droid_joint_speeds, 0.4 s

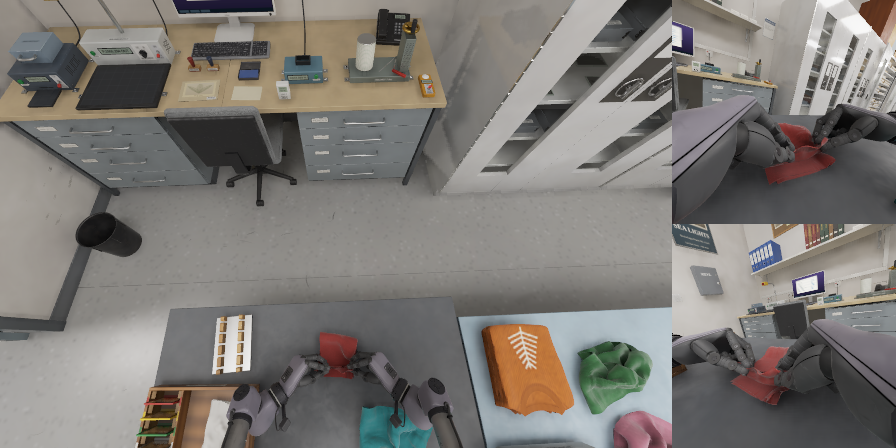R joints -32 4 79 109 -52 -82, 146 -50 831, 5 81 -58, 93 17 31, 0, tips 13 40 125, 21 50 126, 5 51 125, -12 43 56, -28 40 51. L joints -31 2 77 109 -53 -82, 146 34 829, 4 -83 -56, -94 16 -31, 0, tips 14 -39 126, 20 -48 125, 5 -50 127, -12 -43 56, -28 -40 51. Torso joints 663. Base. Camera 220 -2 1753, 41 -1 -91, -3 -100 0

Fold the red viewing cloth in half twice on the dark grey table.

[-0.01, 0.00, 0.00, 0.01, -0.02, -0.03, 1.00, 0.000, 0.000, 0.000, 0.000, 0.000, 0.000, 0.000, 0.000, 0.000, 0.000, 0.000, 0.000, 0.000, 0.000, 0.000, 0.00, 0.01, -0.02, 0.01, -0.03, -0.03, 1.00, 0.000, 0.000, 0.000, 0.000, 0.000, 0.000, 0.000, 0.000, 0.000, 0.000, 0.000, 0.000, 0.000, 0.000, 0.000, 0.000, 0.000, 0.000, 0.000]
